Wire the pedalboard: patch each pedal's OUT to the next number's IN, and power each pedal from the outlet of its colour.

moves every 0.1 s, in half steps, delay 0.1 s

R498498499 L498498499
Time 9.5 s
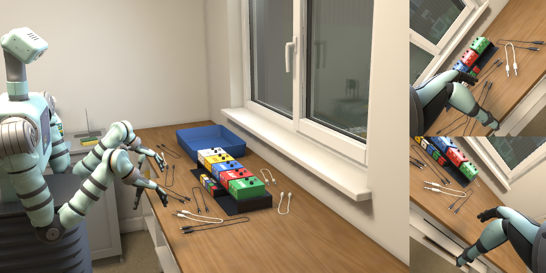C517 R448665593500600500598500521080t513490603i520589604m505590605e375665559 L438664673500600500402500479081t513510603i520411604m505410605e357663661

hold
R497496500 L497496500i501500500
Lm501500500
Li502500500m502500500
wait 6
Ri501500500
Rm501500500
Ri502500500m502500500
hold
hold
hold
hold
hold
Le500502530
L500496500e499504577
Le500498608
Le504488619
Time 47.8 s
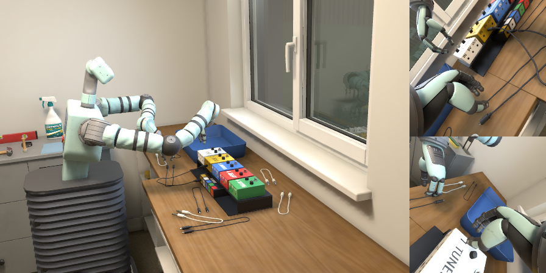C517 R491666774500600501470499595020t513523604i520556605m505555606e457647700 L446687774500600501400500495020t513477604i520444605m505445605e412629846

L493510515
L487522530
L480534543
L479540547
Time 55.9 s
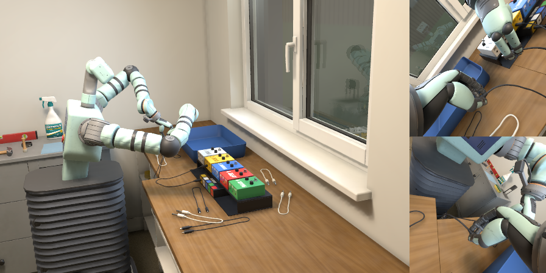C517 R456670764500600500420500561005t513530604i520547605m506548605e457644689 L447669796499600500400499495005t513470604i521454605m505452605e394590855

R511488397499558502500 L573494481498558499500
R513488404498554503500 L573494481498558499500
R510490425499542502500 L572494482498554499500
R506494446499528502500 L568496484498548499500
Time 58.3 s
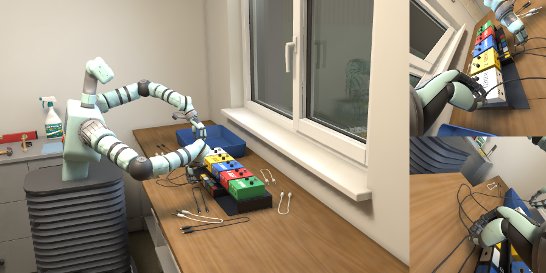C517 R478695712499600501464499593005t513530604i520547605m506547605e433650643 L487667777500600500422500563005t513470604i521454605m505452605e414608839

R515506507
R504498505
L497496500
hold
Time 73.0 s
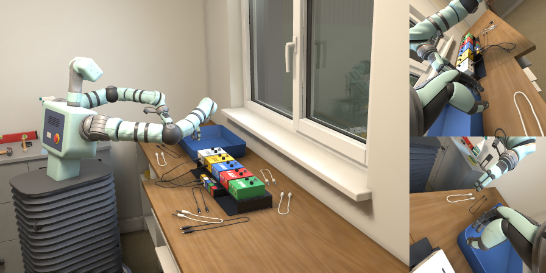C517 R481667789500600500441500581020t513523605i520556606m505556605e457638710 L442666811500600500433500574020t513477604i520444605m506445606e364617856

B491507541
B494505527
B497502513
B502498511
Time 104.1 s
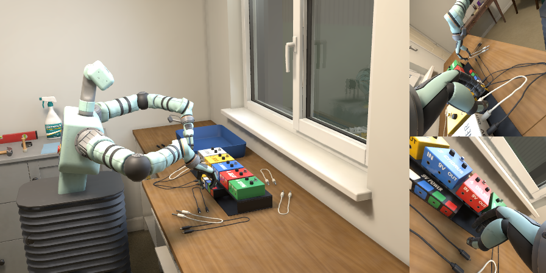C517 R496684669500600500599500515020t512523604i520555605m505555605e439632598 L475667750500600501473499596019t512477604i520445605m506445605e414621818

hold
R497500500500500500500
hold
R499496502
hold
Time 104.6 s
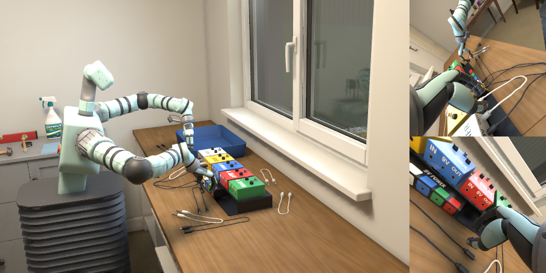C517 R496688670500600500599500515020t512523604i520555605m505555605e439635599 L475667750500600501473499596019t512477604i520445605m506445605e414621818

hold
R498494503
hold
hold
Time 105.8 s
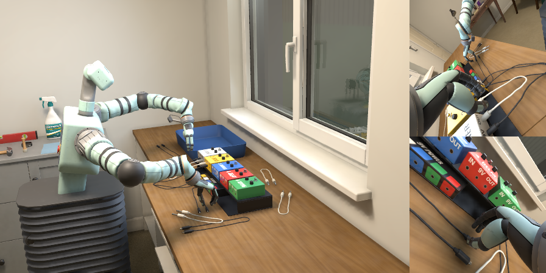C517 R496699660500600500599500515020t512523604i520555605m505555605e434636595 L475667750500600501473499596019t512477604i520445605m506445605e414621818

R499516502
R499506502
hold
hold
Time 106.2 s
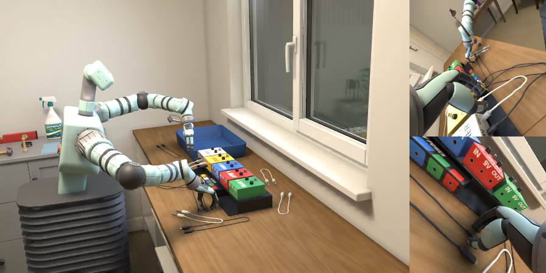C517 R496702660500600500599500515020t512523604i520555605m505555605e434639595 L475667750500600501473499596019t512477604i520445605m506445605e414621818

Rt501500500
Rt501502500i500499500m500497500
R497498500t500505500i500497500m500495500
hold
Ri500496500m500495500
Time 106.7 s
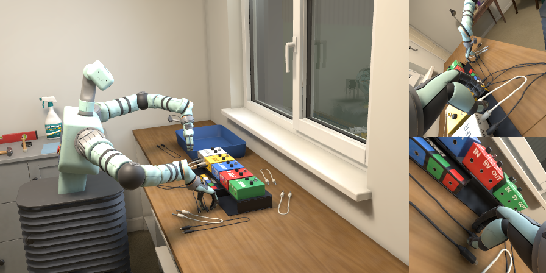C517 R495702660500600500599500515016t512524605i520554605m505552605e434639595 L475667750500600501473499596019t512477604i520445605m506445605e414621818

Rt500506500i500496500m500495500
Rm500495500
Rt501506500i500496501m500497500
Rt501501499i500496500m500500499
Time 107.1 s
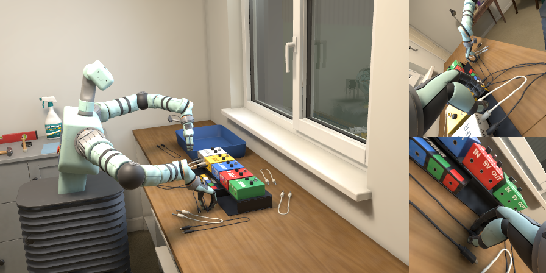C517 R495702660500600500599500515010t512526605i520550605m505548606e434638595 L475667750500600501473499596019t512477604i520445605m506445605e414621818

Ri500495500m500501499
Ri500494500
Rt501509498i500498499m500497499
Rt501517496i499496498m500493498
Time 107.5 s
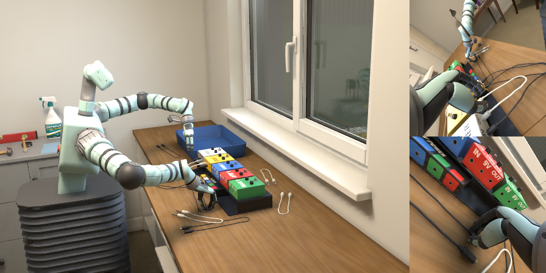C517 R496702660500600500599500515009t512525605i520546606m505549605e434638595 L475667750500600501473499596019t512477604i520445605m506445605e414621818

Rt502523492i498494496m499490496
Rt502522492i498492496
R499496502i498491496m499490495
R499476502
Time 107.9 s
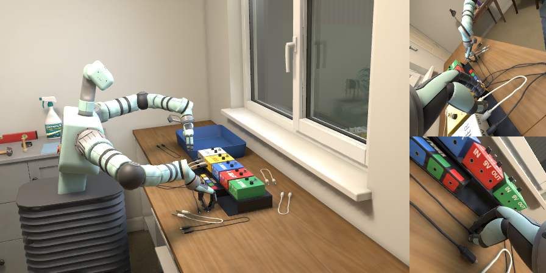C517 R495702660500600500599500515005t512529605i520546605m505548605e434639595 L475667750500600501473499596019t512477604i520445605m506445605e414621818

R497450500 L500498497
R497422500 L509496485498494499500
R497402500500498500500 L521498473498486499500
R496396502500488500500 L523498470500484500500
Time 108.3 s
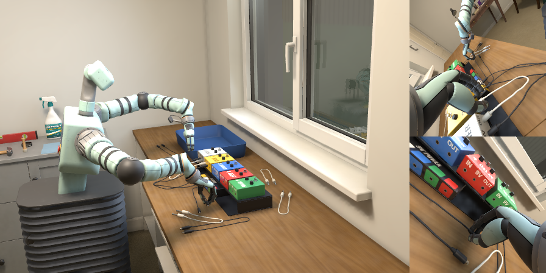C517 R496693660500600500599500515005t512529605i520546605m505548605e433632594 L476667748500600500471500596019t512477604i520445605m506445605e415621817

R492400507500476500500 L522498474500486500500
R487428510500460500500 L511498486498490499500
R482460514500446500500
R481478515500440500500
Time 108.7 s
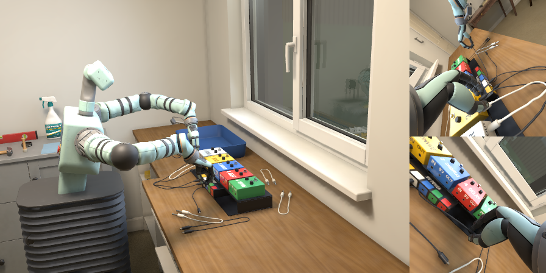C517 R494673661500600500594500533005t512529605i520546605m505548605e430619593 L481667743499600500461500592019t512477604i520445605m506445605e418620812

R481488515502440501500 L499496502
R482492514502438501500
R482492514500438500500
R482492514500438500500
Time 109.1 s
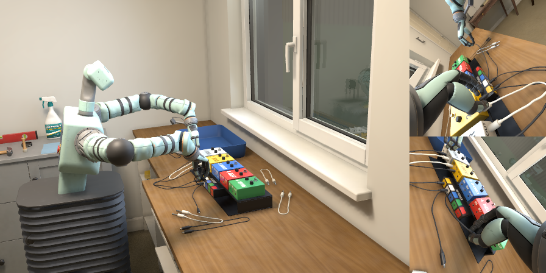C517 R490670665500600500570500571005t512529605i520546605m505548605e427616592 L481667743500600500461500592019t512477604i520445605m506445605e418620812

R481490515500438500500
R481492515500438500500t502519493m499489494
R481492515500438500500
R481492515500438500500
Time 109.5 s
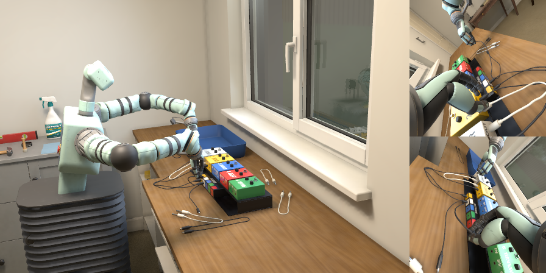C517 R487669668500600500530500595005t512529605i520546605m505548605e431622593 L481667743500600500461500592019t512477604i520445605m506445605e418620812

R481492515500440500500
R481490515499442502500
R482490514499446502500
R484492511500456500500
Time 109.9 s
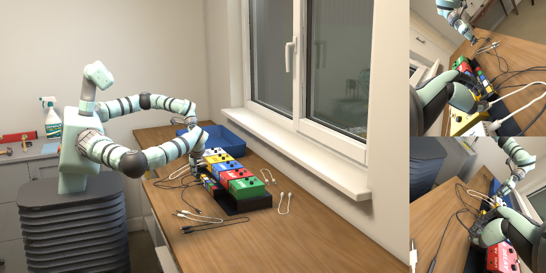C517 R483668671499600500484500599005t513529605i520546605m505547605e438629598 L481667743500600500461500592019t512477604i520445605m506445605e418620812

R490494507500470500500
R493496502500484500500
hold
hold
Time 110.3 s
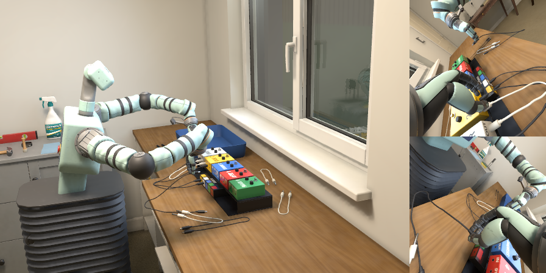C517 R481667672499600500461500592005t513529605i520546605m505547605e442632601 L481667743500600500461500592019t512477604i520445605m506445605e418620812

hold
hold
hold
R496498502 L496498502
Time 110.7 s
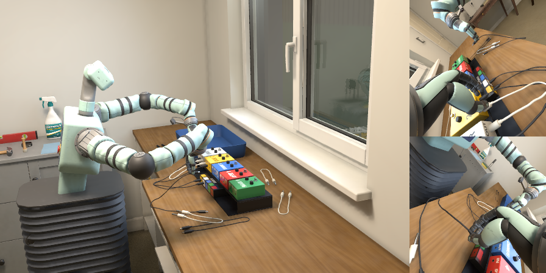C517 R481667672499600500460500592005t513529605i520546605m505547605e442632601 L481667743500600500461500592019t512477604i520445605m506445605e418620812

hold
hold
hold
R498516509 L508496499500492500500
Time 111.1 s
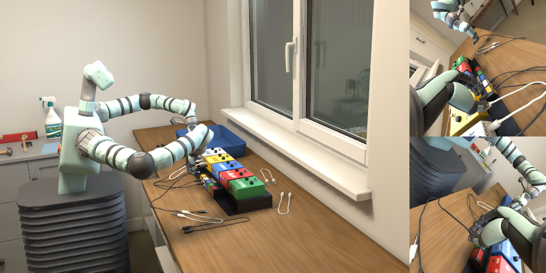C517 R481667672499600500461500592005t513529605i520546605m505547605e442632601 L481667743500600500461500592019t512477604i520445605m506445605e418620812

R501538518 L521496496500482500500
R505556526500500497500 L529496492500474500500
R508570532501500496500 L530496490500470500500e514482475
R508578536501500496500 L526494492501474498500e513484477
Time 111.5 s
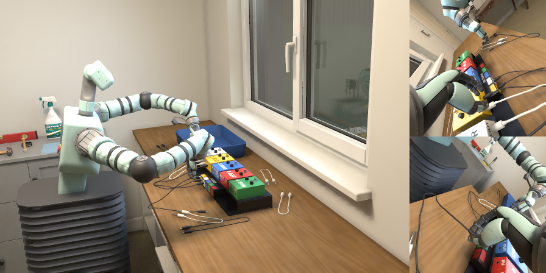C517 R482675676500600500460500592005t513529605i520546605m505547605e444638603 L485667742499600500450500587019t512477604i520445605m506445605e419619810

R508576536501500496500 L518494496500482497500e507488485
R514562531501500496500 L507496498498490499500e505496491
R520546526501500496500
R525528520
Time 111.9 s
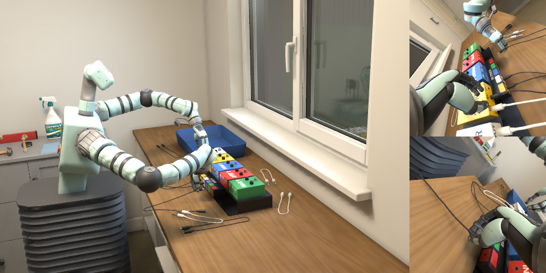C517 R485692683502600501460500592005t513529605i520546605m505547605e446649609 L490667741500600500438500579019t512477604i520445605m506445605e421615807

R525514514
R515504507
hold
R497496500
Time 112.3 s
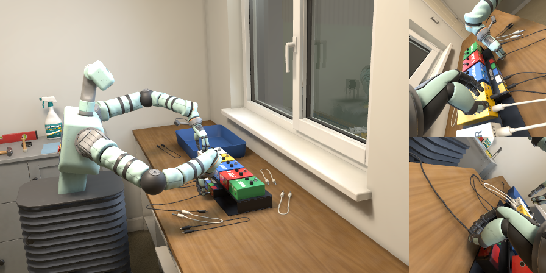C517 R490697686503600501460500592005t513529605i520546605m505547605e449653614 L490667741500600500438500578019t512477604i520445605m506445605e421615806

hold
hold
R503496502501502498500
R506496505501504498500
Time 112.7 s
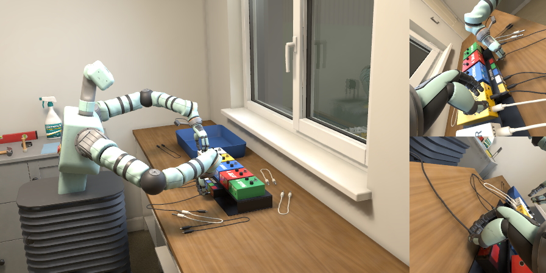C517 R490697686503600501460500592005t513529605i520546605m505547605e449653614 L490667741500600500438500578019t512477604i520445605m506445605e421615807

R506496505
R508496503t501519493m499488493
R509496505
R506496505
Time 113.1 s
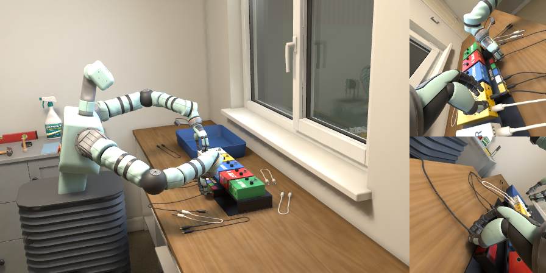C517 R492697687504600502462500592005t513529605i520546605m506547605e449653616 L490667741500600500438500578019t512477604i520445605m506445605e421615807

R505496504
hold
hold
hold
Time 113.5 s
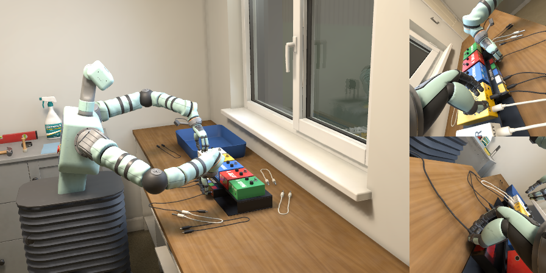C517 R493697687503600502462500592005t513529605i520546605m506547605e450653617 L490667740500600500438500578019t512477604i520445605m506445605e421615806

R516498499
R528498499
R523498503
Rt501520491m498489495
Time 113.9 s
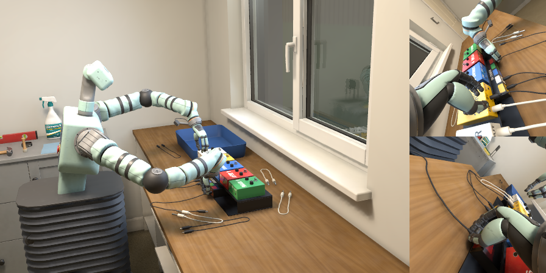C517 R495697687503600502461499592005t514531604i521548606m507549605e451653619 L489667740500600500438500578019t512477604i520445605m506445605e421615806

R514500498
hold
R510500500t500514494i497490496m498490496
R500498500t499504499i499496499m499496499
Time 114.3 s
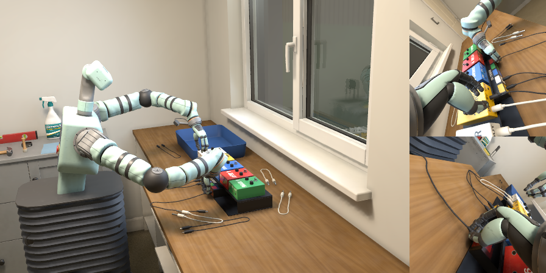C517 R496697687503600502461500592005t516533604i522550606m507550606e451653619 L489667740500600500438500578019t512477604i520445605m506445605e421616806

R490498500t500499501i500499500m500499500
R490498500t500498500i500501500m500501500
Rt500499500i500502500m500502500
Rt500498499i500503499m500503499
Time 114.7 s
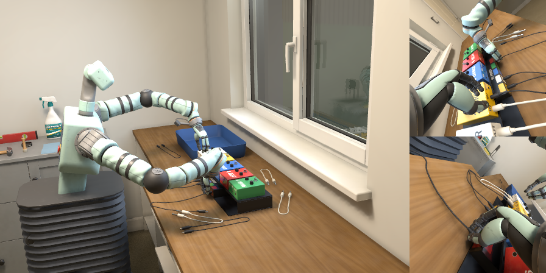C517 R495697687503600502462500592008t515530605i522550606m507551606e451653617 L490667741500600499438500578019t512477604i520445605m506445605e421615807

Rt500495499i499506499m500505499
R496496499t499494500i499505500
Rt499496500i499503500m499502500
R497484500t498497500i499501500
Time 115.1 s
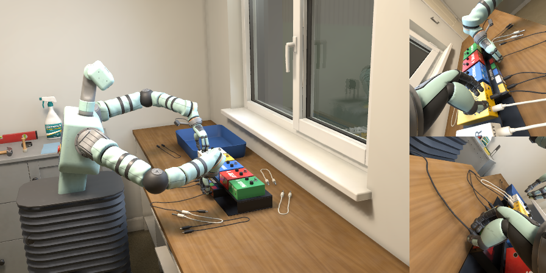C517 R494697687504600502462500592016t515526604i521555605m507555605e450653617 L490667741500600500438500578019t512477604i520445605m506445605e421615807

R493462500t499499500
R487438497
R480420493
R473414482499504502500
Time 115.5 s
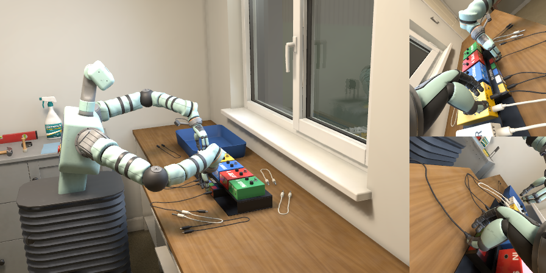C517 R493688686504600502462500592020t513523604i520556605m506555605e450647614 L490667741500600500438500578019t512477604i520445605m506445605e421615807

R466418469499514502500t499500500
R462452451500530503500
R463504431501546506500
R464538419501552506500
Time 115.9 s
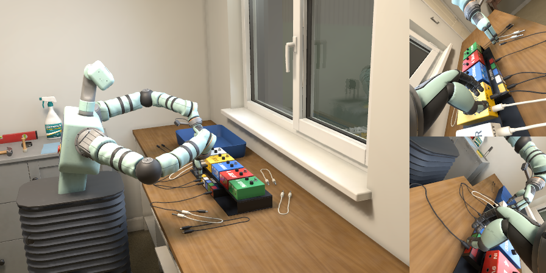C517 R487675680504600501473500596020t513523604i520556605m506555605e445638605 L490667741500600499438500578019t512477604i520445605m506445605e421615806

R468550420499552504500
R473544434499544504500
R479532451499534502500
R488518470499520502500
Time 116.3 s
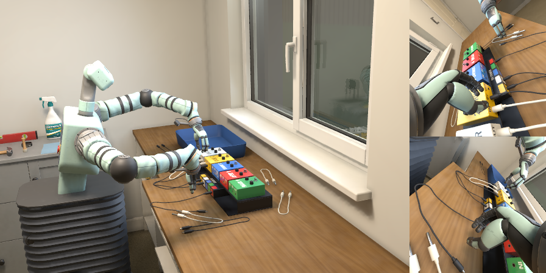C517 R480685662500600500514500599020t512523604i520556605m506555605e425627589 L490667740500600500438500578019t512477604i520445605m506445605e421615807

R491506488500508500500
R497500498500502500500
R497496500
hold
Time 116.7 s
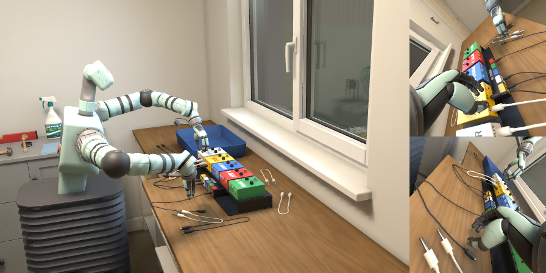C517 R479687659500600500520500598020t512523604i520556605m506555605e424625589 L490667741500600500438500578019t512477604i520445605m506445605e421615807

hold
R509510495
R524524488500502500500
R535534484
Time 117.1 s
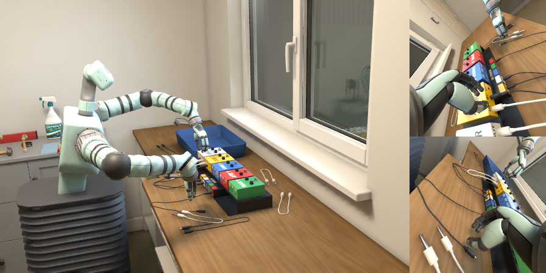C517 R482690658499600500521500598020t512523604i520556605m506555605e425629589 L490667741500600500438500578019t512477604i520445605m506445605e421615807

R536542482
R524540488500502497500
R506536495
R498526499
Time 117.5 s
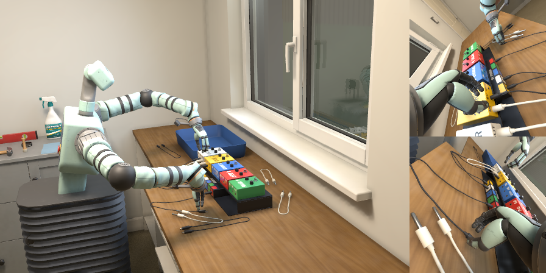C517 R487699655500600500521500598020t512523604i520556605m506555605e427637590 L490667740500600500438500578019t512477604i520445605m506445605e421615807

R497516500
R497506500
hold
hold
